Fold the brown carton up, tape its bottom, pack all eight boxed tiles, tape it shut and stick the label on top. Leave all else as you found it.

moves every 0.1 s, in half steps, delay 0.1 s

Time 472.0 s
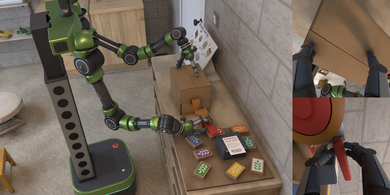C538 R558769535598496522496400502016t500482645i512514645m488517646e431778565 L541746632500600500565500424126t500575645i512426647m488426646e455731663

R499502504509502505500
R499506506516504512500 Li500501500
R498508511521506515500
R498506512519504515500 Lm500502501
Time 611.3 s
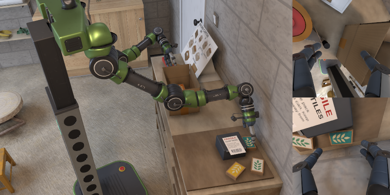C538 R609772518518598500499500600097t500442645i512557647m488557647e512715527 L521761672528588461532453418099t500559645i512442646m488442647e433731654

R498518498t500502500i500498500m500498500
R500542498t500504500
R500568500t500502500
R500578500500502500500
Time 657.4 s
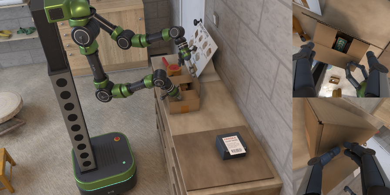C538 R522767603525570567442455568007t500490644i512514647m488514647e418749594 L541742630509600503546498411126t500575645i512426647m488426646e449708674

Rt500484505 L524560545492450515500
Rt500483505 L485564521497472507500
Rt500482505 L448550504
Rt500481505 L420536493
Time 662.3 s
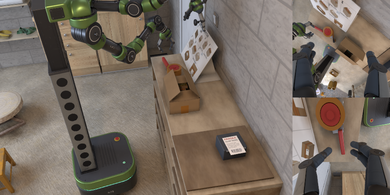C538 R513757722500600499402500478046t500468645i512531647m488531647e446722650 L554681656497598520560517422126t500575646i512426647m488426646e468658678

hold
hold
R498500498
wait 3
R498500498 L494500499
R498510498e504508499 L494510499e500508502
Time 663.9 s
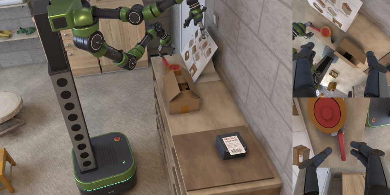C538 R513769722500600499402500478046t500468645i512531647m488531647e446734650 L554694656497598520560517422126t500575646i512426647m488426646e467671678

R498500498
L496500501
hold
hold
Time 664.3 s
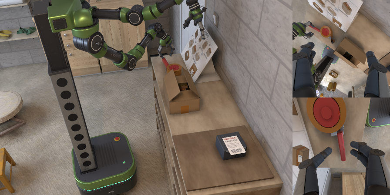C538 R513769722500600500402500478046t500468645i512531647m488531647e446735650 L554694656498598520560517422126t500575646i512426647m488426646e467671678

R498518498500498500500t500501500i500499500m500499500
R498540498500496500500t500504500i500496500m500495500
R498562498500494500500t500502500i500499500m500499500
R500572500502494500500t500506499i500495499m500495499
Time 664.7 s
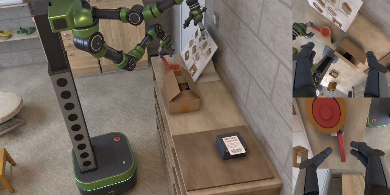C538 R513772722500600499403500477044t500469645i512530647m488530647e446735650 L554694656498598520560517422126t500575646i512426647m488426646e467671678

R500570500502494500500t500503500i500497500m500498500
R498562498t500505499i500496499m500495499
R498554498t500500501i500499500m500499500
R498546500t500504499i500497499m500497499
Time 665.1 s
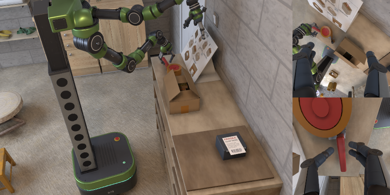C538 R513784722500600500403500474035t500473645i512526646m488526646e445737648 L554694656497598520560517422126t500575646i512426647m488426646e467671678

R498532500t500502501i500498501m500498501
Rt500504500i500496500m500496500
Rt500504501i500497501m500496501
Rt500505500i500496500m500495500
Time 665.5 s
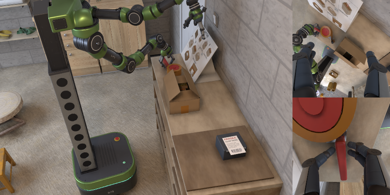C538 R513790722500600500403500474030t500476645i512523646m488523647e445738647 L554694656498598520560517422126t500575646i512426647m488426646e467671678

Rt500505500i500496500m500495500
Rt500505500i500495500m500495500
Rt500501500i500495500m500495500
Ri500496500m500499500
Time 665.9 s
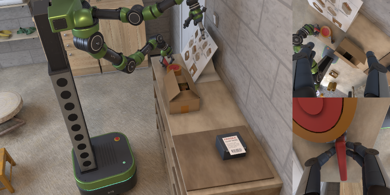C538 R513790722500600500403500474020t500481646i512519646m488518647e445738647 L554694656497598520560517422126t500575646i512426647m488426646e467671678

Rt500506498i500497499m500496498
Rt500515494i500492497m500490496
Rt500522490i500486494m500484494
Rt500523489i500484493m500483493
Rt500522490m500482493
R496494499502500498500
R493478493512502488500
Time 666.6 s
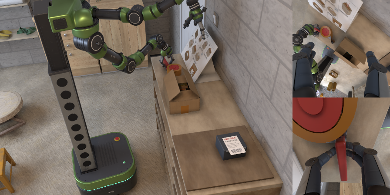C538 R513790722500600500403500474016t500483645i512517646m488516646e445738647 L554694656497598520560517422126t500575646i512426647m488426646e467671678

R490458487524502476500
R484434476540506461500
R480416467553508451500
R477408457560514444500
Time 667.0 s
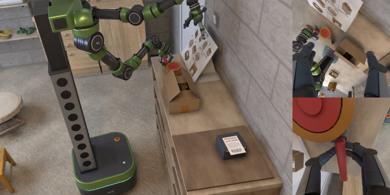C538 R512783720515598516404518477016t500483645i512516646m488516646e439745640 L554694657497598520560517422126t500575646i512426647m488426646e467671678

R476408451561518441500
R475416447561524441500
R477424445562528443500
R477434445562532445500
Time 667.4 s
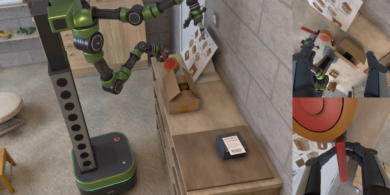C538 R509768712548576543415553501016t500483645i512517646m488516646e424757621 L554694656497598520560517422126t500575646i512426647m488426646e467671678

R477442445560536446500
R479448445558540448500
R481454444559544450500
R483458444559548454500
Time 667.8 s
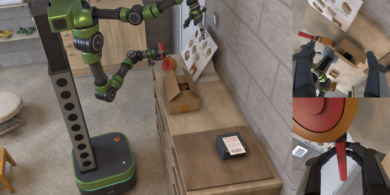C538 R507758703577541550438569539016t500484645i512517646m488516646e414761607 L554694656497598520560517422126t500575646i512426647m488426646e467671678

R485464448556550458500
R489466455547546466500
R493460467536538474500
R498434478524526484500
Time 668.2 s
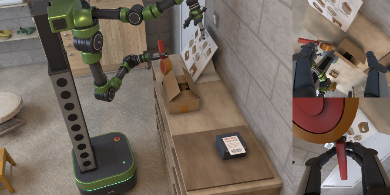C538 R505751694594507534469562572016t500484645i512517646m488517646e413761607 L554694656497598520560517422126t500575646i512426647m488426646e467671678

R504402487515516493500
R511368492508510499500t500519492i500480493
R519350493506508499500
R537340490508512501500
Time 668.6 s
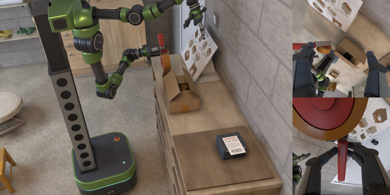C538 R506735691597501525479556580016t500485644i512519647m488517647e415760612 L554694656497598520560517422126t500575646i512426647m488426646e467671678

R556344483510514500500
R573356462516518501500
R578374434521518503500
R566404394525514504500
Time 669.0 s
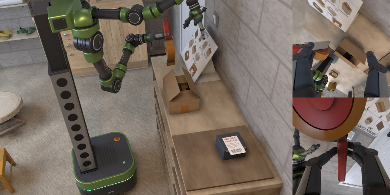C538 R516710687599500517485549586016t500485644i512519647m488517647e421757623 L554694656497598520560517422126t500575646i512426647m488426646e467671678

R546436359527510504500
R528460335529504503500t500518492i500479491
R520472326529502501500 L493500495
R516476327529502501500 L488518490500496500500
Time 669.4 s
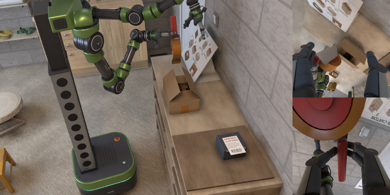C538 R525699663599501512488534593016t500485644i512519647m488517647e426757621 L554694656497598520560517422126t500575646i512426647m488426646e468671678

R516478327529502503500 L483542483500492500500
R516482329531502503500 L473576472498488500500
R516488327533502503500 L461600462498486500500
R516500327535502502500 L449618452496484499500
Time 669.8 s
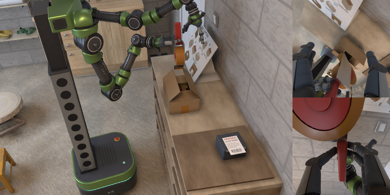C538 R529696634599501512488516598016t500484644i512518646m488517647e423760609 L551702653497598519564517425126t500575646i512426647m488426646e467678677

R514510327537502504500 L439626449491484497500
R514522329541502505500 L431628451487484496500
R515530331543502505500 L425626453485486494500
R515536333545502505500 L422620456483488495500
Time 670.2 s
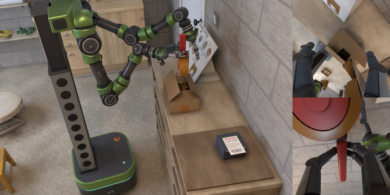C538 R532699604599500512488493599016t500484644i512518646m488517647e419761600 L542724644497599513571512430126t500575646i512426647m488426646e459702674

R515538331545502505500 L424610460481490495500
R515544331548502506500 L434588468481494495500
R515550333548502506500 L447566476485496496500
R516568341550502506500 L467538485489498498500
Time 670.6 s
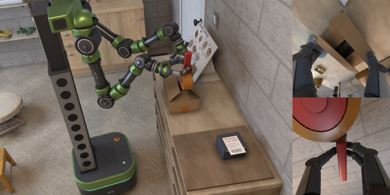C538 R535706575599500512489467594016t500484644i512517646m488517647e417762595 L530742637500600503575502433126t500575646i512426647m488426646e447724675

R514586354552502506500
R511610372554500507500
R508626391554500507500i500482492m500482492
R505634410552502506500
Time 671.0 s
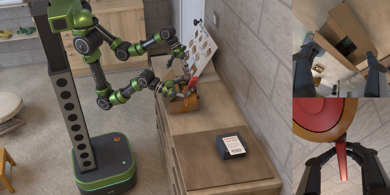C538 R538722551599500512490440579016t500483645i512517646m488516646e419761591 L528745635501600500575499434126t500575646i512426647m488426646e443729675

R504628424548502506500
R500606439537502504500i500484493
R501578455529502503500 L496498503
R500546474
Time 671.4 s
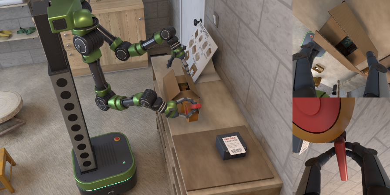C538 R539743538599500512492422561016t500483645i512515645m488516646e417761590 L528745635500600499575499434126t500575646i512426647m488426646e443729676

hold
R496502499504500501500
hold
hold
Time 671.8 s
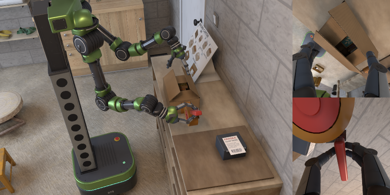C538 R539747536599500511493418557016t500482645i512515645m488516646e417761589 L528745635500600500575499434126t500575646i512426647m488426646e443729676

R498496500
hold
hold
R496496503 L498498502
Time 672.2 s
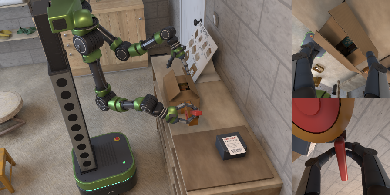C538 R539747535599500512493418557016t500482645i512515645m488516646e418761589 L528745635500600500575500434126t500575646i512426647m488426646e443729676

hold
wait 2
R497514505506500501500 L496516503
R495534509511500502500 L496536503500502500500
R496550513514500502500 L496558503500506500500
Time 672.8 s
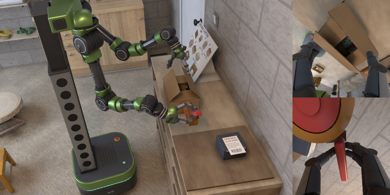C538 R539749536599500512494417556016t500482645i512515645m488516646e417761589 L528747635500600500575500434126t500575646i512426647m488426646e443729676

R496556513514502502500 L497568505500510500500
R496558513514502502500 L499572504500518500500
R494560513517502503500 L498572502500524500500
R494558513517500503500 L498562502500524498500
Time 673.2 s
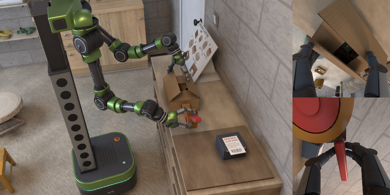C538 R539759538599500511495413549016t500482645i512515645m488516646e415762591 L528758636500600500570500429126t500576645i512425646m488426646e440733677

R496550511514500502500 L498556502500520500500
R495532509 L498550502500516500500
R497516505506500501500 L498546502500512502500i500502501
L496536503500508500500t500498501
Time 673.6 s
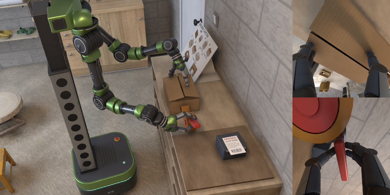C538 R539767539599500511496410543016t500482645i512515645m488516646e413762592 L528766636501600500562499421126t500576645i512425646m488426646e439734679

R498498502502500502500t500521491i500486494m500483493
hold
L496512503
hold
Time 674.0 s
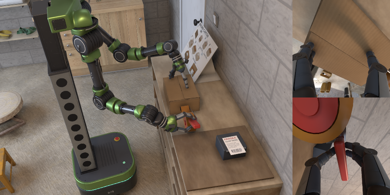C538 R538767539599501511496410543016t500482645i512515645m488516646e413762592 L528768635501600500560499420126t500575646i512425646m488425646e439734679

Lm500501501
Li500502501
hold
R498496502 Lm500502501
Li500503501
Lt500500499
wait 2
Lt500500501m500502501
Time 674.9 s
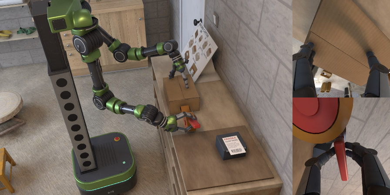C538 R539767540599501511496410543016t500482645i512515645m488516646e413762592 L528768635500600500560500420126t500575645i512426646m488425647e439734679

Lt500500501
R499498506500502500500
R500502512498504502500
R499504518499504504500 Lm500503500
R499502520
